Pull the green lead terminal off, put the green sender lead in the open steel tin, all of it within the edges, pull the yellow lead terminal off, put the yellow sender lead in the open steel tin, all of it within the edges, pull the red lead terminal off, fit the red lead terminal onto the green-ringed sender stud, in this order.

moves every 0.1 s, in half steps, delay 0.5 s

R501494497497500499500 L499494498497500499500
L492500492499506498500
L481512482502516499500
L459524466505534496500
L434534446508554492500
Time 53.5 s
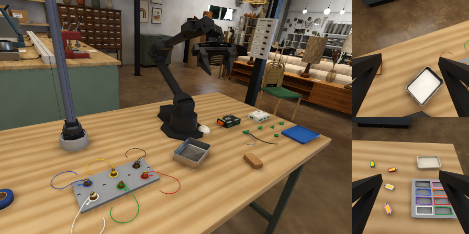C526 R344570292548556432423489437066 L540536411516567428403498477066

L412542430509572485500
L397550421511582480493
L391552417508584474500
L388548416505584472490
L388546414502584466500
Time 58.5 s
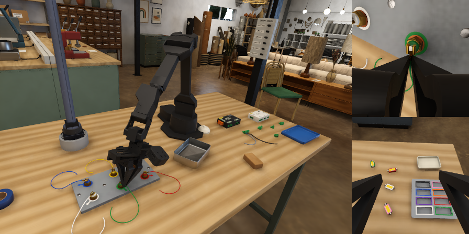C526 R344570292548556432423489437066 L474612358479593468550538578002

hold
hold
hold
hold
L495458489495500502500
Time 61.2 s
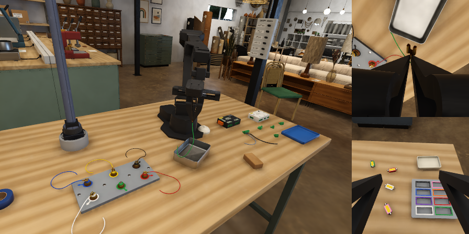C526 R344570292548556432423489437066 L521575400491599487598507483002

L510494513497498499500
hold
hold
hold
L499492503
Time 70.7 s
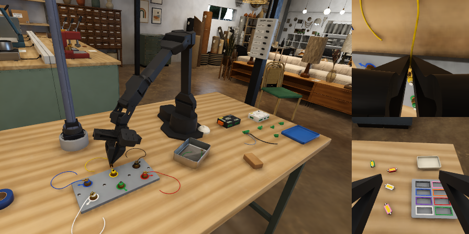C526 R344570292548556432423489437066 L457612381476593473580535549002

L551336510482552488500
L573364516478570479500
L593404522477582473500
L609434528478584470500
L621456531480582470500
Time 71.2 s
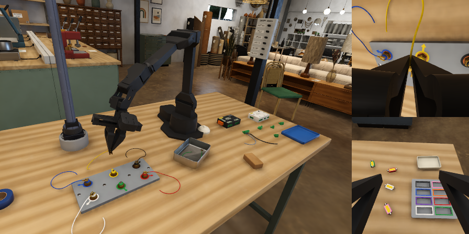C526 R344570292548556432423489437066 L457596381475593474581535547002

L634472535483576471500
L640480534484568474500
L645484532487558475500
L647488531489548476500
L645492532490540478500
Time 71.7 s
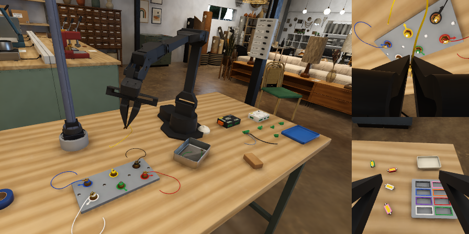C526 R344570292548556432423489437066 L471576384478595476597522500002

L637494529494530481500
L625496525495520485500
L606496521495512489500
L585494519497506493500
L561492514496502495500
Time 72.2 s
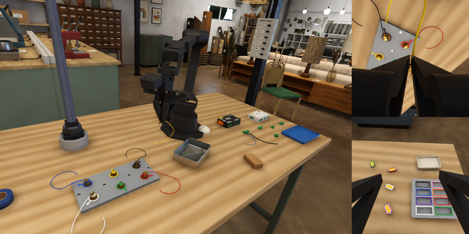C526 R344570292548556432423489437066 L497574390486596477588501452002

L542492510496500495500
L523492507
hold
hold
hold
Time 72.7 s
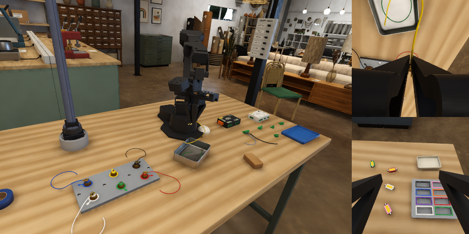C526 R344570292548556432423489437066 L521575395493597478578492438002

hold
hold
hold
hold
hold
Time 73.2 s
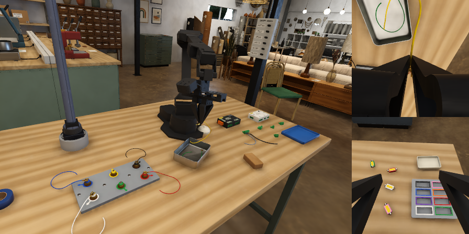C526 R344570292548556432423489437066 L526576396494597478578491438002

L502508499497500499500
L501532497499498498500
L499564498
L496592500501496497500
L494614501
L495624502
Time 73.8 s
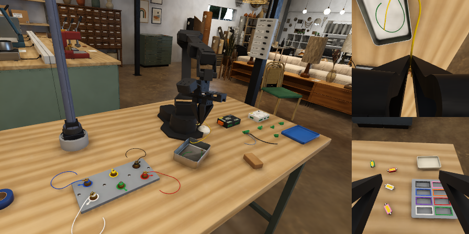C526 R344570292548556432423489437066 L526576396494597478578491438002

L497628503501498497500
L497624503
L500610504501498497500
L502592504501498497500
L502566504
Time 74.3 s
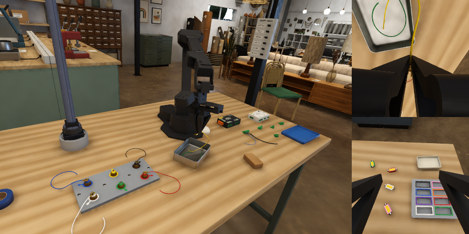C526 R344570292548556432423489437066 L526588396496598478579490439002

L502546504
L501526502500498500500
hold
hold
hold
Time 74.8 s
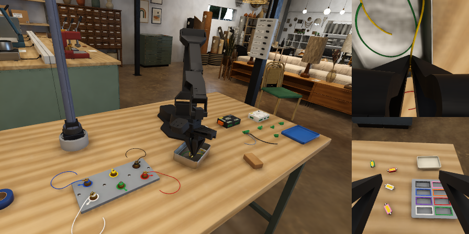C526 R344570292548556432423489437066 L525610396497598479579489440002

L500502500500500500511
hold
hold
hold
L499496498
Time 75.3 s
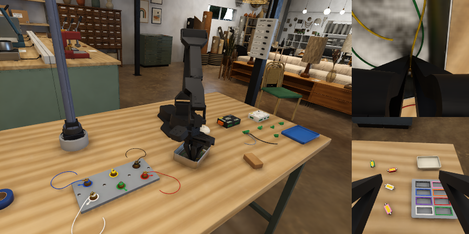C526 R344570292548556432423489437066 L526616397498598479579489440002

L499472492496500500500
L495440485494498501500
L487410475491478504500
L478394470490452511500
L469402470492424517500
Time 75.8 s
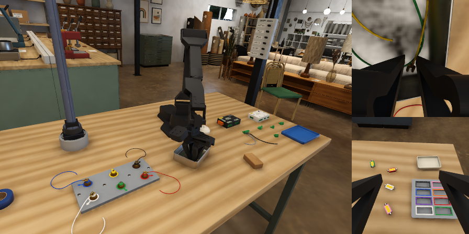C526 R344570292548556432423489437066 L526616397498598479579489440013

L465420470496406519500
L460444470498396521500
L456464469500392520511
L453472468500390520500
L449480468498390521500
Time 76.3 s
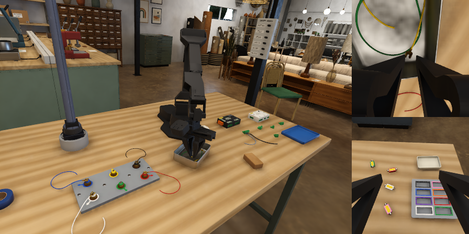C526 R344570292548556432423489437066 L524608396498598479586492450013

L447484464496392519500
L443486460492392521500
L439490457492392521500
L435494457490392522500
L430498457489394525500
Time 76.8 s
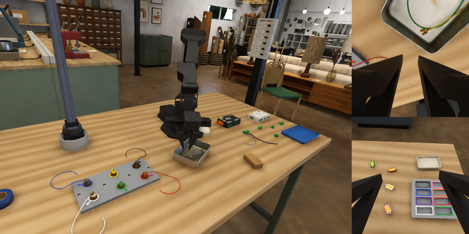C526 R344570292548556432423489437066 L517599391499598479598505521022

L428502456487396525500
L428510456487398525500
L430516457486404524500
L439526461489422520500
L449532470491440515500
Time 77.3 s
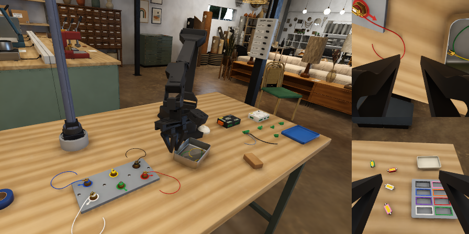C526 R344570292548556432423489437066 L506598385502597477551518584024

L464530474493466510500
L475524478494484505500
hold
L489502485
hold
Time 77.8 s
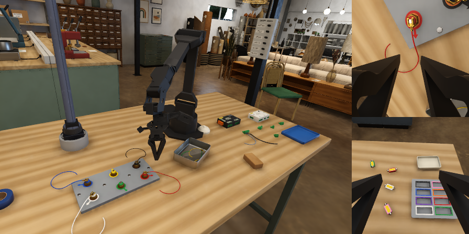C526 R344570292548556432423489437066 L494602379505596473479527594024

hold
L499504492496500502500
L505516496498500501500
L507524497
L508528499500498500500
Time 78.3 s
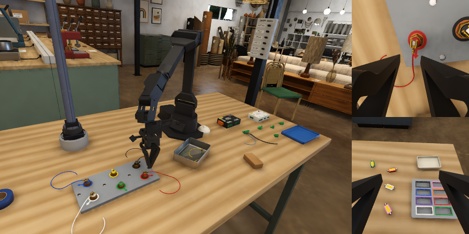C526 R344570292548556432423489437066 L490607377506596473464528589024

L505524498
L503518497
hold
hold
hold
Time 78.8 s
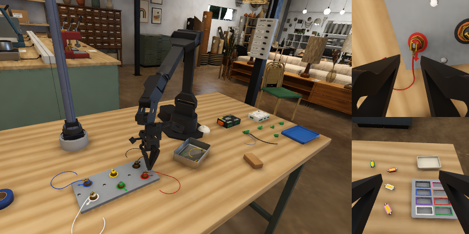C526 R344570292548556432423489437066 L490609376505596472464528589024

hold
L502490495496500502493
L501480493493500503476
L501478493
hold
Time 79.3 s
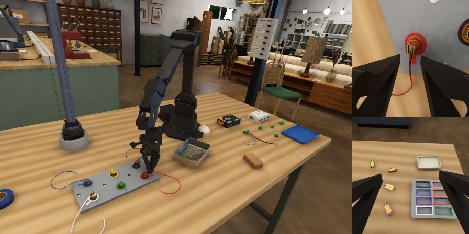C526 R344570292548556432423489437066 L490612376505596472464528589024

hold
hold
L504480494
L509482496494498501500
L516482497496498500500
L523484498
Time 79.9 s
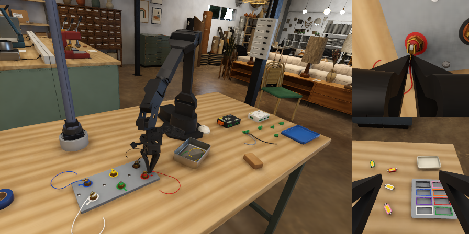C526 R344570292548556432423489437066 L491613376505596472463528589002

L529484500
L531484501
L527482501
L515480500
hold
L503478497493500503500
hold
L499478494
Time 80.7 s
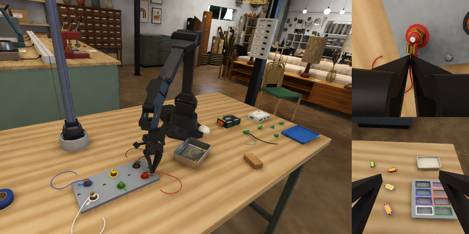C526 R344570292548556432423489437066 L493613376506596472463528589002

L499476492
L496464491
L489448485493504503500
L480424474494518505500
L466410458495534504500
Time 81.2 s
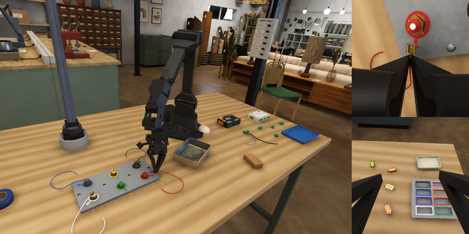C526 R344570292548556432423489437066 L496613377507596473463528589002

L451418445498552505500
L443436436500566504500
L438456429498576505500
L438478429496580506500
L439492426491582509500
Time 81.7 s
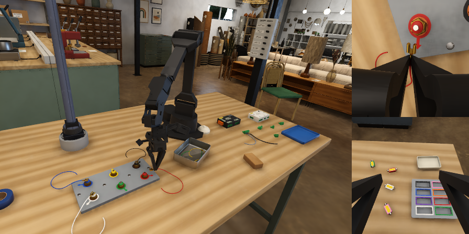C526 R344570292548556432423489437066 L494609376505596473468527591002

L444504429484580509500
L454522442484568507500
L464536459485552506500
L477542473489530505500
L489540481
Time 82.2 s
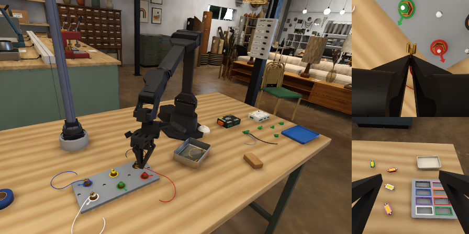C526 R344570292548556432423489437066 L484600365490596475515526595002

L496530486
L501522493
L501512497
hold
hold
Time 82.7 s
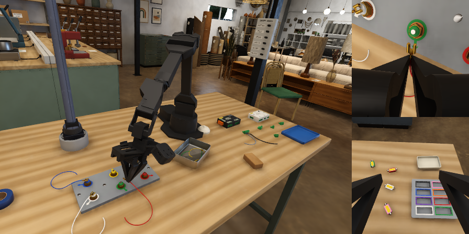C526 R344570292548556432423489437066 L476607357476594475551534579002

hold
L499500498
L497500499498502501500
L497500499
hold
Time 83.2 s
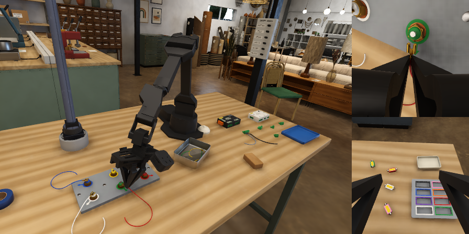C526 R344570292548556432423489437066 L476611356476594475551535579002

L495490498
L493482499497500503500
L489480500
L488480503500500504500
L486480504
L486480504
L482480504497500503500
L481482506498502505500
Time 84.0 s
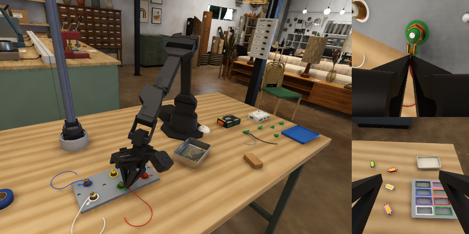C526 R344570292548556432423489437066 L476611356475594475551535578002

L481482506
hold
L483482505
hold
L481482506
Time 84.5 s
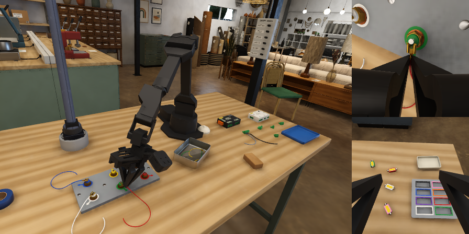C526 R344570292548556432423489437066 L474611357474594476551534579002

L471482513500502504500
L460484522503502507500
L451486528505504506500
L444486536506508508500
L439484536
L437484535
L439484536503510507500
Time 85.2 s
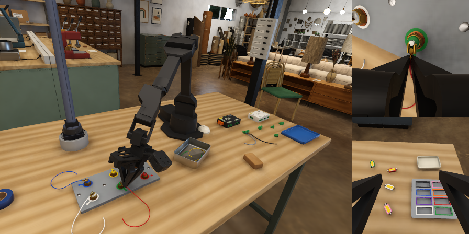C526 R344570292548556432423489437066 L474611358474594476550534580002

L437484537
hold
hold
L470480511497506503500
L496476491492502501500
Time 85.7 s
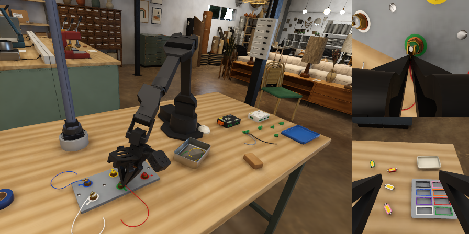C526 R344570292548556432423489437066 L473612359473594478549533581002

L502476486492500501500
hold
L500476489
L495478494
L496478495495500502500
hold
hold
L494478496495500502522
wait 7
L495474494
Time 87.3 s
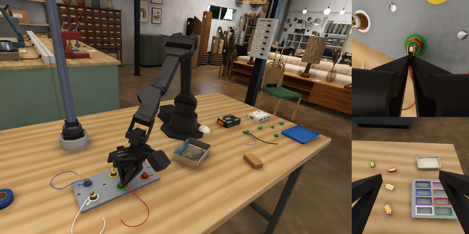C526 R344570292548556432423489437066 L473612359473594478549533581002

L495460494493500503500
L494440492491500504511
L493418494488502503500
L495398498486502502525
L499388513482502499500
L508388527482502495523
L513396538482502493500
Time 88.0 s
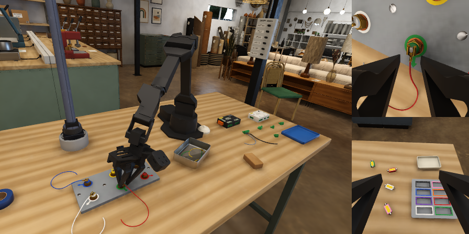C526 R344570292548556432423489437066 L473612359473594478549533581024

L517410543483502492500
L515426535484502494500
L511442526
L507456516
hold
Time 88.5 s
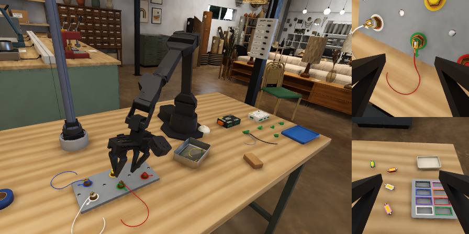C526 R344570292548556432423489437066 L473600361475593475550535579061

hold
hold
hold
hold
hold
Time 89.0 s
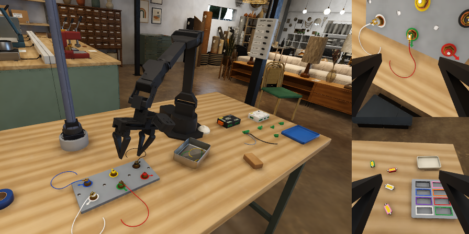C526 R344570292548556432423489437066 L476591367480593470552536577066

hold
hold
hold
hold
hold
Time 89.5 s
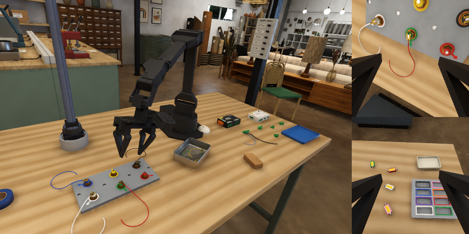C526 R344570292548556432423489437066 L476591368480593470553536577066

hold
hold
hold
hold
hold
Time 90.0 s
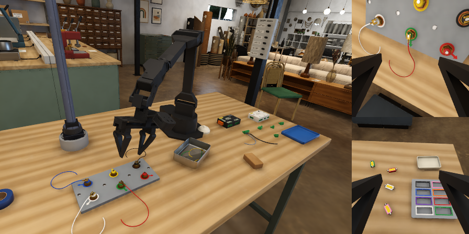C526 R344570292548556432423489437066 L476591368480593470553536577066

done
